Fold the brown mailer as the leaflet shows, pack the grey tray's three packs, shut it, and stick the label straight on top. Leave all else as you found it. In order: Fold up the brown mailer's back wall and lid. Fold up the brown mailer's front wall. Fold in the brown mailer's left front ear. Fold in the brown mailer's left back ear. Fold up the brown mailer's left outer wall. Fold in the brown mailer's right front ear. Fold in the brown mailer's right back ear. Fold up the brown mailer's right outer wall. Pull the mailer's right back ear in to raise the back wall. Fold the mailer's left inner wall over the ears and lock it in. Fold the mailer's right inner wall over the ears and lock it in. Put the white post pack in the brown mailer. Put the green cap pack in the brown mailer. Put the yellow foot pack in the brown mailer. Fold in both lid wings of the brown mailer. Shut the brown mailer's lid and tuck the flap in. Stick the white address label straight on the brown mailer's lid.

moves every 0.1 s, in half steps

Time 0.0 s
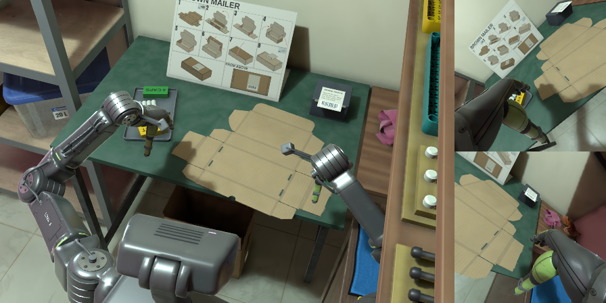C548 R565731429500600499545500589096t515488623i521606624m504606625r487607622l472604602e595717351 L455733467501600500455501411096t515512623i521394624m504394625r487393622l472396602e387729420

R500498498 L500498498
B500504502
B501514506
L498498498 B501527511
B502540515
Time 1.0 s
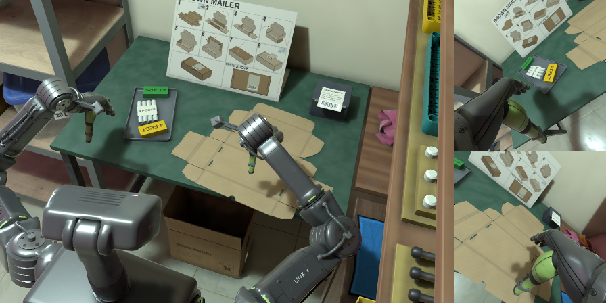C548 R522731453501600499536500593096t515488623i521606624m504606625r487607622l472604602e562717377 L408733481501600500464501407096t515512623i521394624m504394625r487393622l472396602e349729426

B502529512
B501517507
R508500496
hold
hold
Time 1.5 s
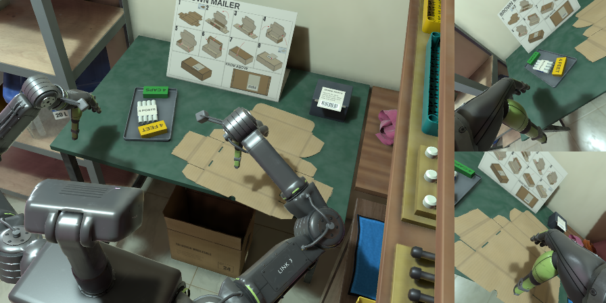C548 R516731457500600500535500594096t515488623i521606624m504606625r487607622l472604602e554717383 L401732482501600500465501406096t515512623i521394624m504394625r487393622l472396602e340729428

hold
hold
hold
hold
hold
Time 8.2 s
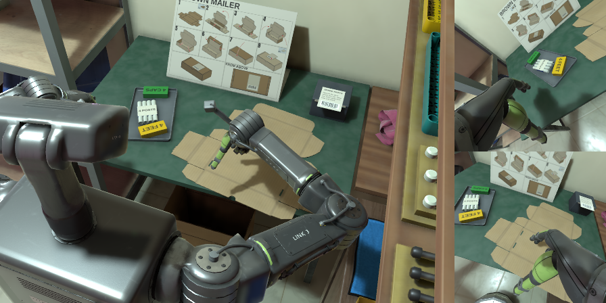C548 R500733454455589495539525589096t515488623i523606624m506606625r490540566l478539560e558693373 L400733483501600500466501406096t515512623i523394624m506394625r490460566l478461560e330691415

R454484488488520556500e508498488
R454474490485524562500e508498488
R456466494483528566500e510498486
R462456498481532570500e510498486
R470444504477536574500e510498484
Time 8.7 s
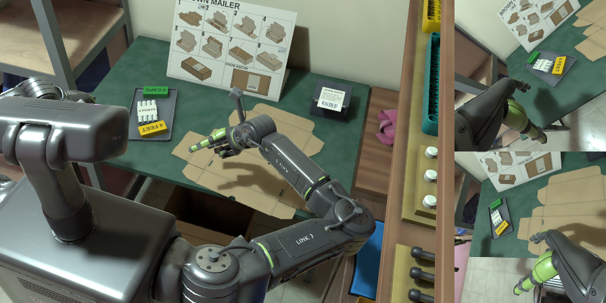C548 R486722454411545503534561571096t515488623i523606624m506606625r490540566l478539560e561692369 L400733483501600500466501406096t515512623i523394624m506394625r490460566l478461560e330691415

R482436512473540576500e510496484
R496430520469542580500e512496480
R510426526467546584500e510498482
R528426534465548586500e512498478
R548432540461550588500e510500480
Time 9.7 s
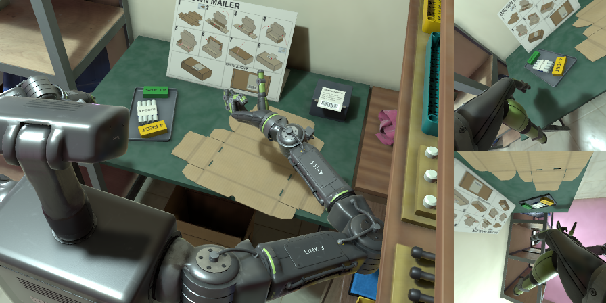C548 R518689478482454587432570523096t515488623i523606624m506606625r490540566l478539560e567690359 L400733483500600500466501406096t515512623i523394624m506394625r490460566l478461560e330691415

R626514521459556592500
R626530509461556590500
R622546497463556588500
R616558485463556584500
R604566473465554582500e506496484
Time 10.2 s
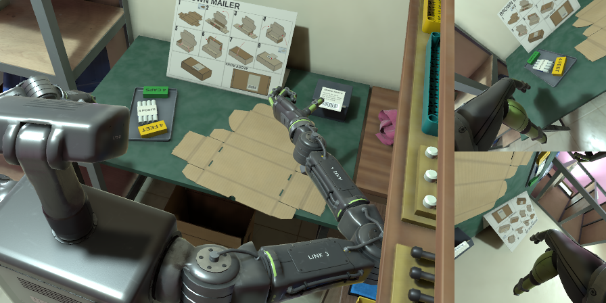C548 R554703478551505586414512550096t515488623i523606624m506606625r490540566l478539560e569688353 L400733483500600500466501406096t515512623i523394624m506394625r490460566l478461560e330691415

R592568463467554578500e506500480
R576572455469552574500e504500486
R564570449471552570500e504498486
R550568446473550564500e504494486
R538562442474546558500
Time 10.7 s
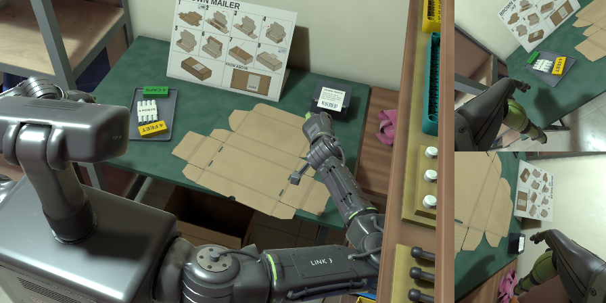C548 R573725464559566547451483586096t515488623i523606624m506606625r490540566l478539560e571688347 L401733483500600501466501406096t515512623i523394624m506394625r490460566l478461560e330691415

R526556442476544552500
R516552444476540548500
R510542448478536542500
R506534452480532536500
R500528458484528532500e502494496
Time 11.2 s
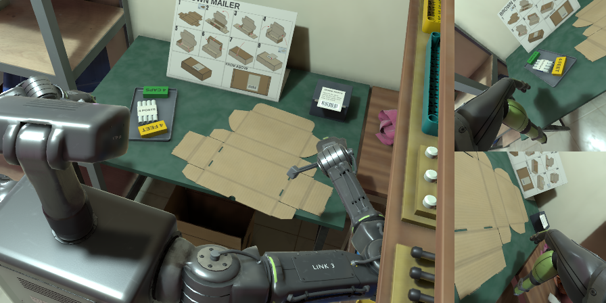C548 R576740449536592513490490599096t515488623i523606624m506606625r490540566l478539560e572687344 L401733483500600500466501406096t515512623i523394624m506394625r490460566l478461560e330691415

R498522464486524526500e502494498
R498516470488518520500e502494496
R498512476492514514500
R498506486494510510500
R498502492
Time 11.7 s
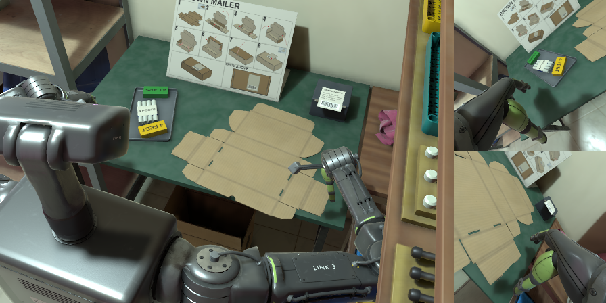C548 R575744442521598501505498600096t515488623i523606624m506606625r490540566l478539560e572686342 L401733483500600500466501406096t515512623i523394624m506394625r490460566l478461560e330691415

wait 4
R498496498
hold
hold
hold
R500504498 L544504508502510502500
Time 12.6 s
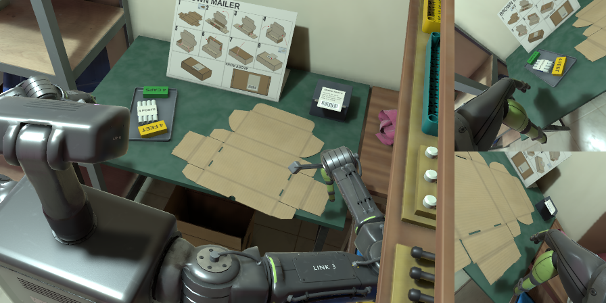C548 R574744442522598501505498600096t515488623i523606624m506606625r490540566l478539560e572686342 L401733483500600501465501406096t515512623i523394624m506394625r490460566l478461560e330691415

R500512498 L590510515506520506500
R502518498 L610514519506524508500
R504516500 L610514519506524508500
R502514498 L606512515508524506500
R500514496 L602512515508524506500
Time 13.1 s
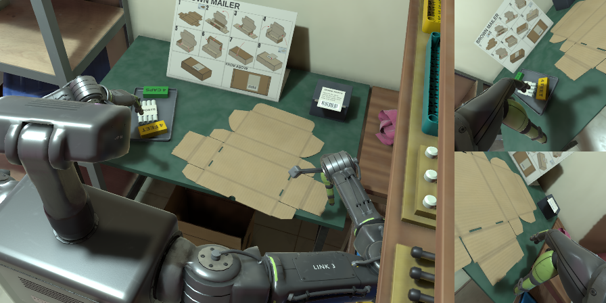C548 R575749443521598501505498600096t515488623i523606624m506606625r490540566l478539560e572688343 L431738489494600507445502417096t515512623i523394624m506394625r490460566l478461560e351704429

R500514498 L602514515508524506500
R500514500 L604514517508524506500
R502516500 L606514517508524506500e592504533
R502516498 L604514517508524506500
R500514498 L600520517508522506500
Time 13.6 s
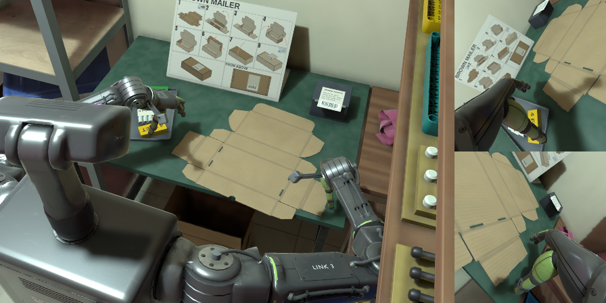C548 R576754443521598501505498600096t515488623i523606624m506606625r490540566l478539560e571689343 L460742494490598514427503432096t515512623i523394624m506394625r490460566l478461560e376707439

R500514498 L588532517506520506500
R500514500 L556560518504514502500
R498512500 L520582516
R496506500 L498562508502502498500
hold
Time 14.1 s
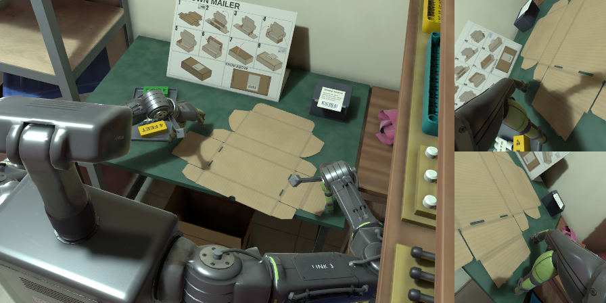C548 R576757443522598501505498600096t515488623i523606624m506606625r490540566l478539560e571691344 L471757499489598518421502439096t515512623i523394624m506394625r490460566l478461560e390712438

L494500498
hold
hold
hold
hold
L494496498
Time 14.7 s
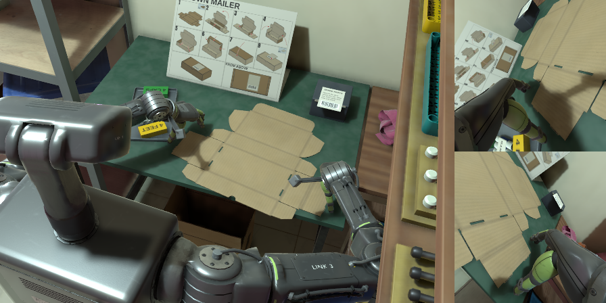C548 R576757443521598501505498600096t515488623i523606624m506606625r490540566l478539560e571691344 L471757498489598518421503438096t515512623i523394624m506394625r490460566l478461560e390712438

hold
hold
hold
Le502488506
Le498474514
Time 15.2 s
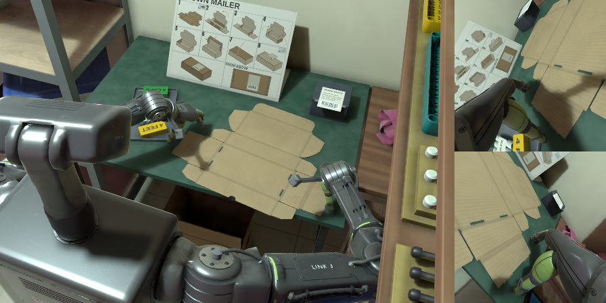C548 R576757443522598501505498600096t515488623i523606624m506606625r490540566l478539560e571691344 L470757498489598518421503439096t515512623i523394624m506394625r490460566l478461560e389711439

Le496466518
Le498466518
L496498500500500500500e498466516
Le502478510
hold
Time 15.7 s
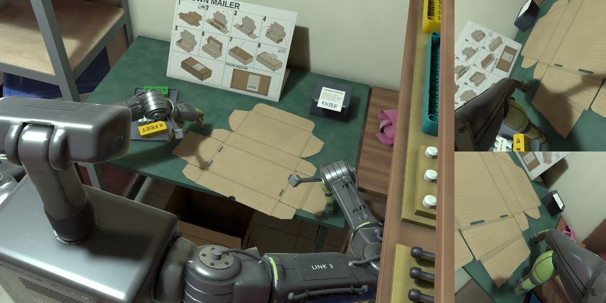C548 R576757443522598501505498600096t515488623i523606624m506606625r490540566l478539560e571691344 L470757499489598518421503438096t515512623i523394624m506394625r490460566l478461560e387703442

hold
hold
R498500498
R498508500 L500508498
R498516502502500500500 L500520496
R498520504502500502500 L500526496
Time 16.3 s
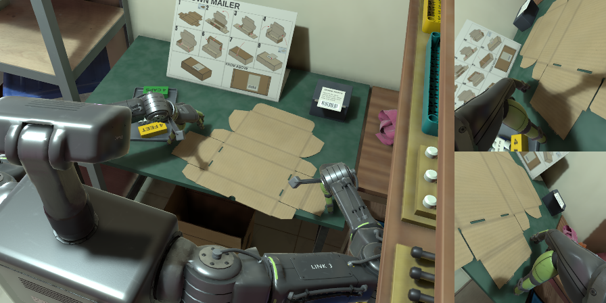C548 R577759443521598501505497600096t515488623i523606624m506606625r490540566l478539560e570692344 L470759498489598518421503438096t515512623i523394624m506394625r490460566l478461560e388704442

R498518502502500502500 L500524494500498500500
R486510496502498500500 L494514474500496500500
R472506488500496500500 L484504452500494500500i501500500
R468504486498492500500i501500500 L472504444498492500500
R472504486498488500500 L464504446498490500500t503500500
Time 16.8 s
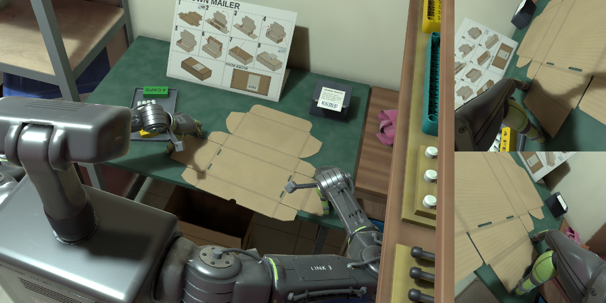C548 R573762443521598504502496600096t513487623i523606624m506607625r490540566l478539560e570693344 L468762490489598518424503435096t513512623i524393624m506393625r490460566l478461560e383707440

R474504488498486500500t503500500m501499500 L460504446500488500500e458508490
R474504488498486500500 L460504446500486500500m501500500
R474504488498486500500t504501500i501499500 L460504446498486500500t503500500
R476504490498488502500t504501501 L462504450498488502500i500502501
R486502494m501499501 L472502470t504501500
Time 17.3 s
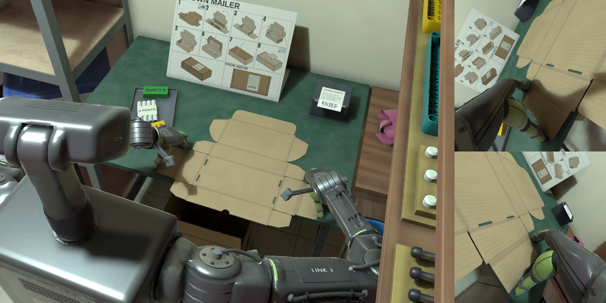C548 R567762441520598506490496599096t514487622i523606624m506607625r490540566l478539560e571692342 L459762477487598516432503427096t514511623i524393624m507393625r490460566l478461560e373709437

R494496498498496500500t503502501i501498501 L486496492m500501500
R500476502m501498501 L492476504
R504456502500500500500e504480502 L494456506
R502462502t499500500i500501500m500500499e504480500 L496464504t499500500
R498484498t498499500 L496486498t498500500i500499500
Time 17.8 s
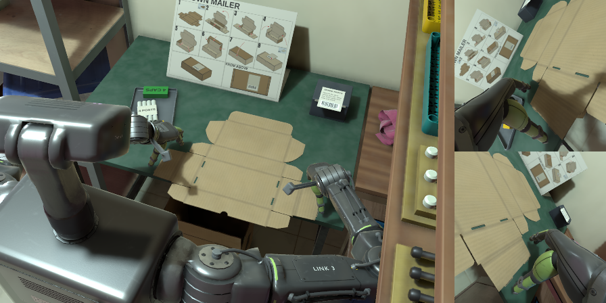C548 R568755441520598506489496599096t517489623i524605625m507605626r490540566l478539560e572689341 L457756477486598516432502426096t518512623i524395625m507394625r490460566l478461560e371706438

Ri499501500
L498498500
R492498500500498500500 L498496502500502498500t499493501i500506500m500506500
R454498500498486504500 L498490506500514488500t499487501i500512500m500513500
R414496503496476508500 L496486512502526480500t500486501i500512500m500512500
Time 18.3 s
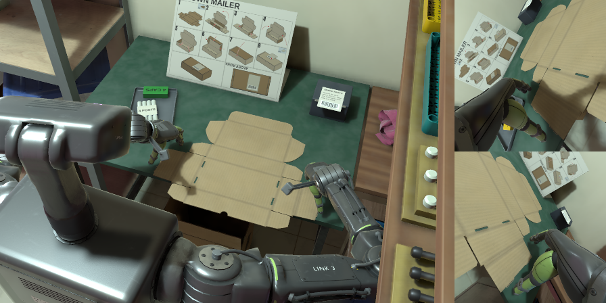C548 R564756441518598506484497599096t515488623i523605625m507606625r490540566l478539560e572689342 L457755478490598516429504429091t515507624i524403625m507400625r490460566l478461560e369706437

R396496503494470508500 L494484516502532476500t500490501i500512500m500512500
R394496503494468510500 L494484518500532474500i500513500m500512500
R396496503494470510500 L496486518500532474500i500511500m500512500
R398496505494470510500 L498484518502532474500t500498498i500505500m500505500
R404498505496472510500e488504542 L498484516502530476500t500493499i500502500m500505500
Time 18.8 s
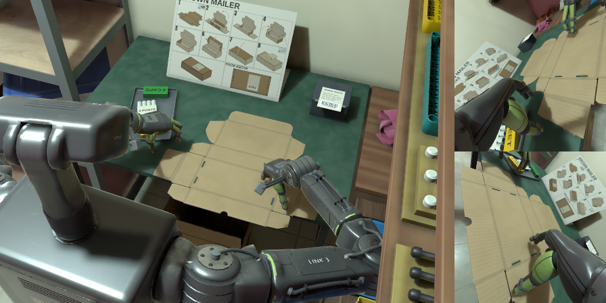C548 R535755443508600504457500590096t515488623i523605625m507606625r490540566l478539560e569692350 L457752483518597516414524454063t515496625i524420625m507418625r490460566l478461560e358702435

R410498503496474508500e486504542 L496484516502528478500t500491499i500501500e490488500
R410496501496474508500 L496486516502528478500t500498500i500503500e498514494
R412496503496474510500 L498486516502528478500t500499500i500501500e510538488
R428502503496478508500 L502488510502524482500t500495500i500502500m500502500
R462512500 L502490504502514490500t501484499i500506500m499507499r500500498l501499498
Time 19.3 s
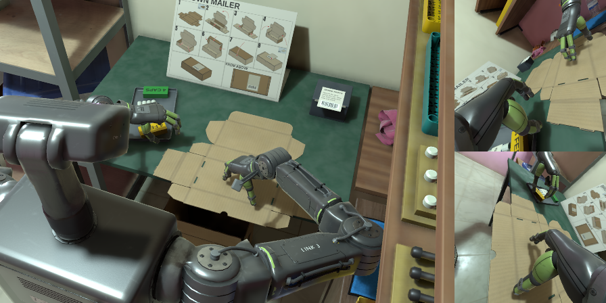C548 R511755444500600502437499577096t515488623i523605625m507606625r490540566l478539560e565694361 L458748487540591511412541476053t515489624i524422625m507421625r490460566l478461560e358705433

R492522496 Lt500499500i500499500m499500500r500501500l501500500
R502524496 L500498496500500500500t500502500m500498500r500500501
R500520496506500498500 L502498496500500498500l500500501
R498510494518500494500 L506500502502502492500
R498504492526500492500m499501501 L510502508502504488500
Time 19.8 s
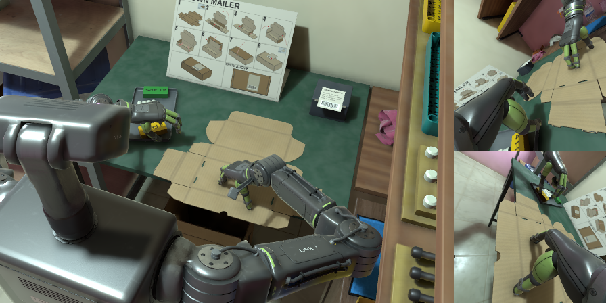C548 R510761444502600508436496577096t515488623i523605625m507606625r490540566l478539560e565697359 L458748488544589511413545479050t515486624i524421625m506421625r490460566l479461560e359708432

R498500490530500492500 L510502508502504486500
R498500490532500490500 L510502510504504486500
R498500490532500490500t500501500 L512502508504504486500
R498500492532500492500 L512502510502504486500
R498500492534500492500 L510502510502504486500
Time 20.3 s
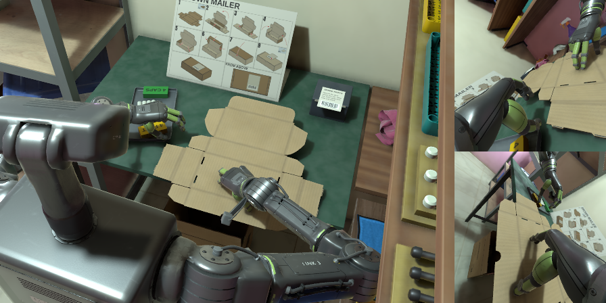C548 R509760442511593535435480573096t515487622i523605625m506607626r490540566l478539560e566703349 L462749491555583510419556484050t515486624i524421625m506421625r490460566l479461560e365716430

R498500494534500490500 L510502510504504486500
R498502494532500490500 L510502510504504486500
R498500494532500492500t500503501 L510502510502502486500
R498502494534500490500 L510502510502502486500
R498502494534500490500t500504501 L510502508504504486500
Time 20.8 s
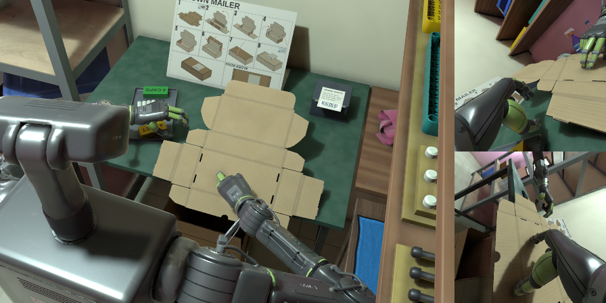C548 R509760441519577560432466565096t515486622i523605625m506607626r490540566l478539560e561716337 L465749494567574511427567488050t515486624i524421625m506421625r490460566l479461560e373722428

R496500496534500492500 L510502508504504486500
R498500496528500492500t500504501 L508502508502504488500
R500502498516500494500
R502500500
Rt500502500
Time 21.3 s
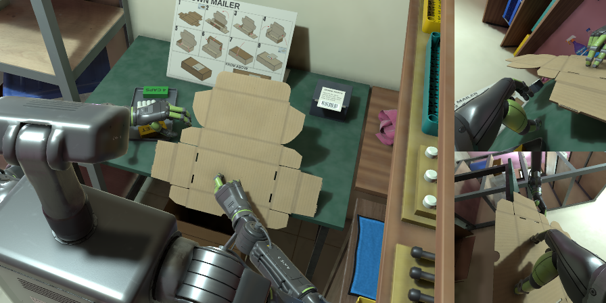C548 R509761441524564573430459558096t515489623i523605625m506607626r490540566l478539560e554726327 L467750496573568510433573491050t515486624i524421625m506421625r490460566l479461560e379724429

Rt500504501
L500498498
Rt500504501
L502498498
hold
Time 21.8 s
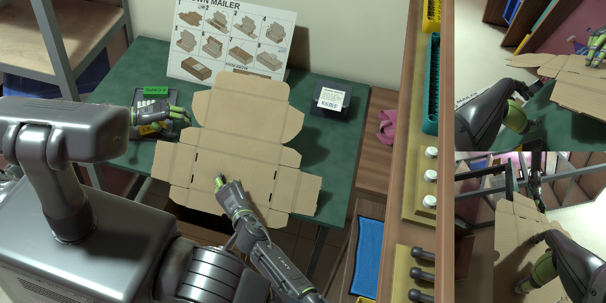C548 R509761441524564573430459558096t516490623i523605625m506607626r490540566l478539560e554726327 L467750496573568510432573491050t515486624i524421625m506421625r490460566l479461560e379724429

Rt500502500 L500498498
hold
hold
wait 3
Rt499502501
hold
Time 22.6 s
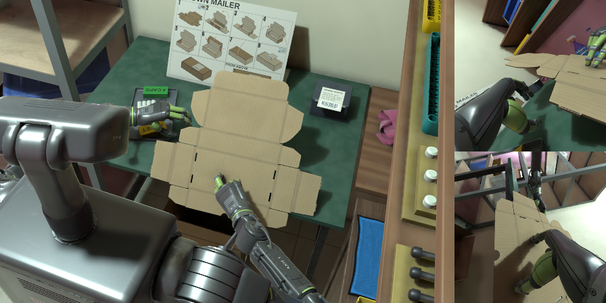C548 R509761441524564573430459558096t516491623i523605625m506607626r490540566l478539560e554726327 L467750496572568510432573491050t515486624i524421625m506421625r490460566l479461560e379724429

Rt499502500 L510490494
Rm501499500 L530476488500502500500
L548474484500508500500
L560484484500514500500e544486520
L562496485500516500500e558482522
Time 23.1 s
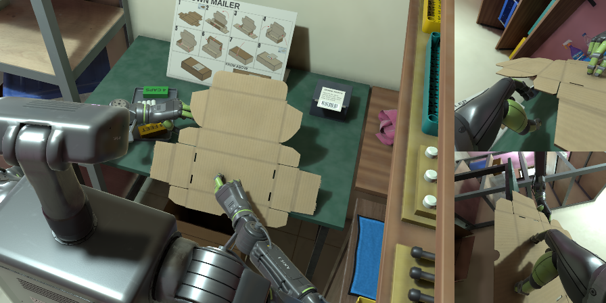C548 R509761441524564573430459558096t515491623i523605625m507606626r490540566l478539560e554726327 L479746492573568504432573496050t515486624i524421625m506421625r490460566l479461560e384722431

L564498485500518500500e570478519
R500500502500504498500m499500500 L552502488502516502500
R498502502496510492500 L532510488502514504500
R496504504494512486500 L514516490500512508500
R496506506492514482500t499500501m501500500 L508518494500512510500
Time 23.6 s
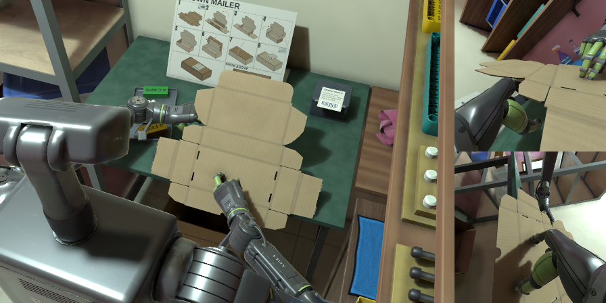C548 R509760441533563570431465564096t515492623i523605625m505606625r490540566l478539560e553727329 L489750489570571494429570505050t515486624i523421625m506421625r490460566l479461560e400717435

R498508506490514482500t500497500e494504532 L506514494502510512500
R500510506490514482500t500496500e494504534 L502506492504506514500
R500512506488514480500i501501499m502501500e488510534 L498502492504504516500
R500516508486512478500i503501500e484514536 L496502492502502516500
R502522510486512476500m503500500e482514536 L498504492504504516500
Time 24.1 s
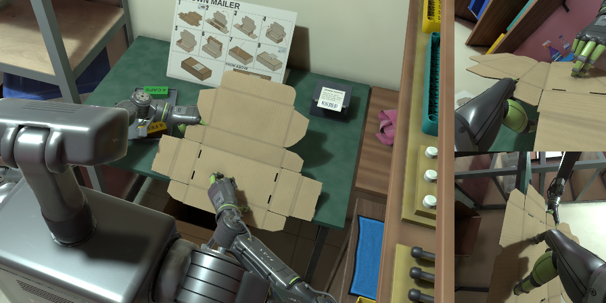C548 R508760441548561564433478571096t515488623i519605624m506607625r490540566l478539560e551729335 L488752488560579492421561509050t515486624i523421625m506421625r490460566l479461560e402713437

R504526510484512476500i504502499 L500506490504504516500i502499500
R506528512484512476500i508502499m501500500 L502504492504504516500
R506532510482512474500m500500501 L502502492504504514500
R508534508482510476500i511503499 L504494488506504522500
Ri513503499m501500500 L500486482508504538500
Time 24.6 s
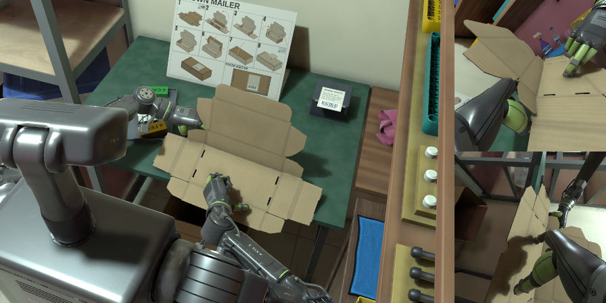C548 R507760442559555559434491574096t515488623i514603624m504606626r490540566l478539560e548731341 L486753485545589492412545513051t515486624i523420625m506421625r490460566l479461560e399711438

Ri516504499 L498478476510506546500
Ri517505499 L500478472510506550500t501500500
R502502504500500500500t500503501i518503499m502498500 L504506506498498490500
R502502504i519504499
Ri514502498 Lt502501500i501501500
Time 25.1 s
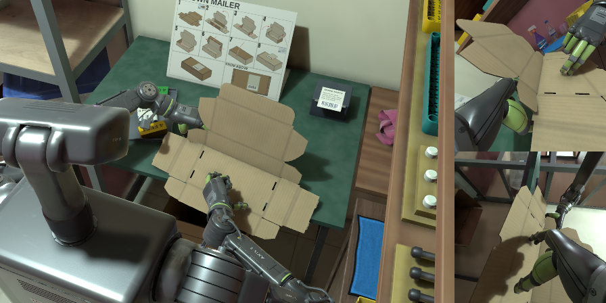C548 R506758442556554563432486572096t515490624i526603625m506604626r490540566l478539560e548731339 L485752485538592492409539514050t515486624i524420625m506421625r490460566l479461560e398708440

R504510504
Ri507503499
R504514502 L502496500502500502500t499500500
R504514504490506490500 L506496506502504504500
R504514504488506486500i505502499 L510494512504506504500
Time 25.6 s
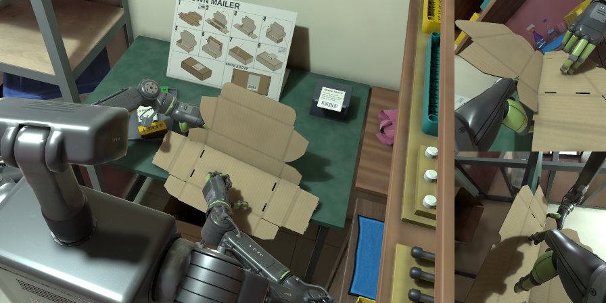C548 R506757442558553561433489573096t515491624i527604625m506604626r490540566l478539560e548731340 L486752486536593492408536516050t515486624i525421625m506421625r490460566l479461560e400707440

R506516506486506484500 L512490516504506504500i500500501
R508516506486506482500i504501500 L512490516502506504500i499500501
R508520506486506482500i505500500 L510492510502504504500
R508524506488506484500 L506496504504502506500
R508526508490506486500i507498501 L504498502504500508500
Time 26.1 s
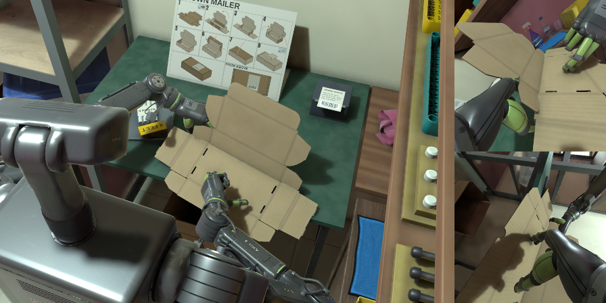C548 R506757442564550559433498574096t515491624i522605624m506604626r490540566l478539560e547731344 L487752488530595493407531520050t515486624i523421626m506421625r490460566l479461560e409702441

R510526508488506486500 L506498502502500508500i500499499
R510528508488506484500 L508500500502500506500
R510530508488506484500i510499500 L508500500502502506500t501500500
Ri510500500 L506498500502502504500
R514528506488508490500i513501500 Li501499500
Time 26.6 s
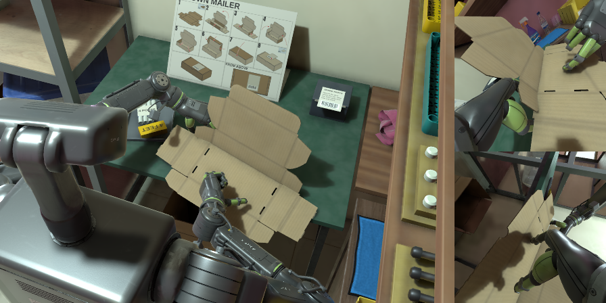C548 R506757443566547559432502574096t515491624i519601626m506604626r490540566l478539560e546732345 L488753489526596494406526520049t514485624i523421625m506421625r490460566l479461560e412700441

R516528506i514502499 Lt502501500
Lt503501500
Ri515502499 L504496498t503502501i501499500
Ri516501499 L496496496500500504500
L486496496496500510500i502499500
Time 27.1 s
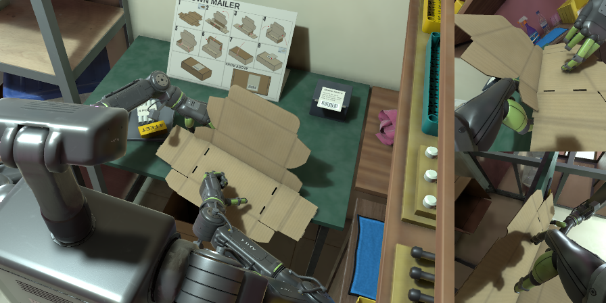C548 R506757443566547559432502573096t515491624i520603625m506604626r490540566l478539560e546732345 L487753488523597493405524520049t514484625i523421625m506421625r490460566l479461560e411700441

Ri517501500 L480496496496500510500t504503500
Ri515500500 L482496496496498510500
Ri516499500 L482498494496500510500i501499500
Ri516499500 L482496492496500510500t503503500
Ri517498500 L482496492496500510500t503503500
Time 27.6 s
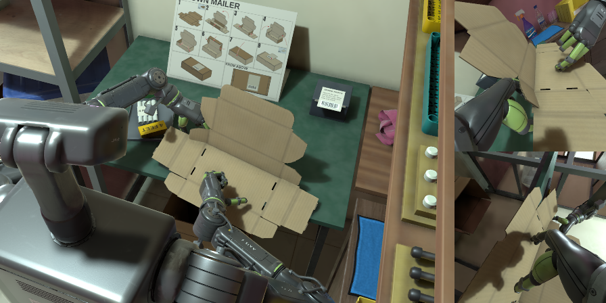C548 R506757443565547560432501573096t515491624i521605624m506604626r490540566l478539560e546732345 L481752487514598489403516518051t515486625i524419625m506421625r490460566l479461560e407699442

L484496492496502508500i501501500
Ri517496500 L492498494i501501500
Ri518496501 L500498496500502502500
Ri518495501
Ri518494501
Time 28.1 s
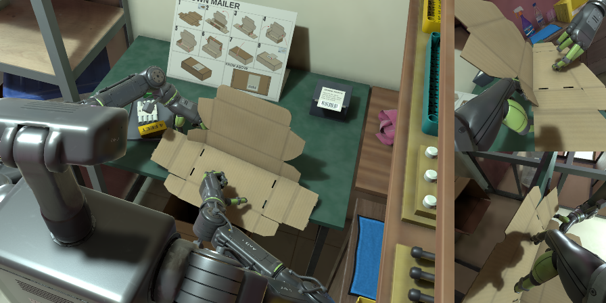C548 R505757443565547560432501573096t515491624i521605624m506604626r490540566l478539560e546732345 L478752486511599486402513518051t516487625i523420625m506421625r490460566l479461560e406698443

R518534504486510492500i519494501 L504498496i502501500
R516534504492508502500 L498498492502498500500
R514534504496506512500i519493501 L490498488502494500500t501501499
R512532504498506516500 L486500486502492500500
R510532504498506516500 L486500484500492500500e450506502
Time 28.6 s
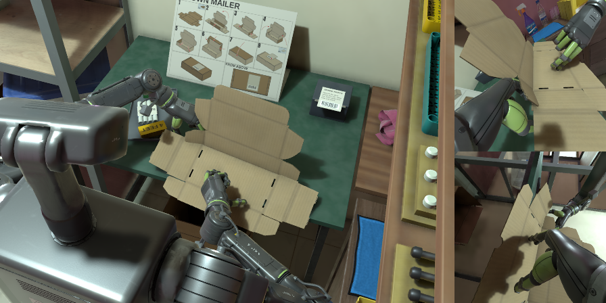C548 R505758444556553564432486572096t515491624i528602626m506604626r490540566l478539560e547732341 L476752485511599487402513513051t515486624i524420625m506421625r490460566l479461560e399700443

R508532504500504516500 L486498484500494500500t501501500
R508530504500504516500i512496500 L488498486502494498500
R508526502496502512500 L494498492502494498500t502500501
R508520502492500506500i508497500 L498500498500494496500t502500501i501502500
R506516500492498504500i506498500e510488506 L502498502498498494500
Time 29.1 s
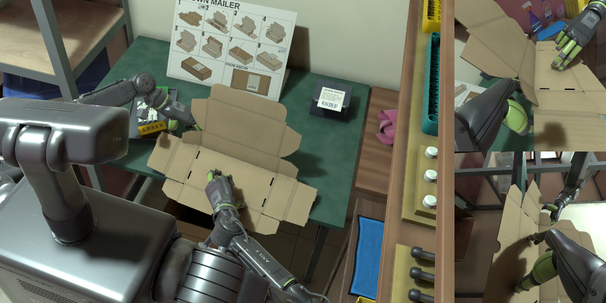C548 R506759444544558568433471569096t515491624i533602625m506604626r490540566l478539560e548732335 L474752484514598488401515506051t515487624i524421625m506421625r490460566l479461560e391701443

R504514498494498506500i504498500e512486504 L502496502496500494500
R504510498496496506500i503498500e510490500 L502496504496502496500t501499500
R504508496496496504500i501498500 L502496504496504496500
R502508496498494506500t501500500i499498500 L504494504494504496500t499499500i500499500
R502506496502492506500i498498501 L504494506494504496500
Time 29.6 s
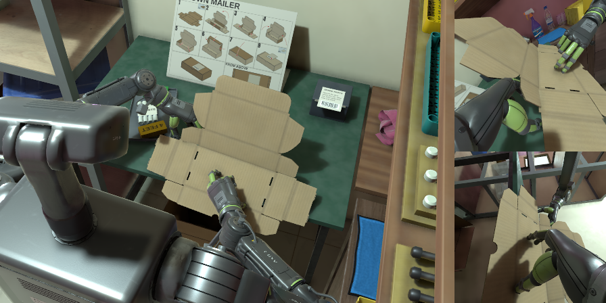C548 R506760443535561571432465564096t513490623i533602625m506604626r490540566l478539560e551729333 L475751486517597482402519508050t516486625i525422625m506421625r490460566l479461560e395701443

R504504496504492506500i497498501 L504494506496504496500i499499500
R504502496504494506500t503500501i497499501 L502496504496504496500
R504504498502496504500t504500501i496499501
Ri496500500 L500498500
R502502500i496500500
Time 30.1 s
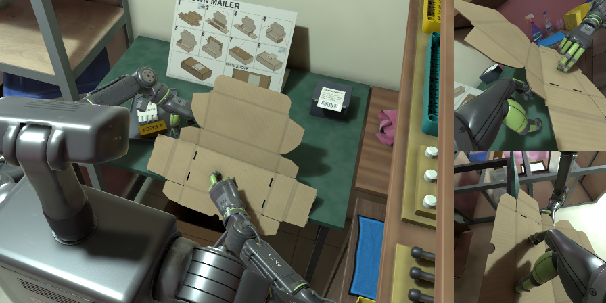C548 R506760443530561573430462561096t514490624i528601626m506604626r490540566l478539560e552728331 L476751486519596479403521510050t515486625i524421625m506421625r490460566l479461560e400700443

Rt504500500i497500500
Ri496500500 L500494498498500500500
R502504500i496500500 L506478492490500494500
R500506500i496501500 L512460486486502488500
R500506500498502500500t504501500 L514450480490508490500
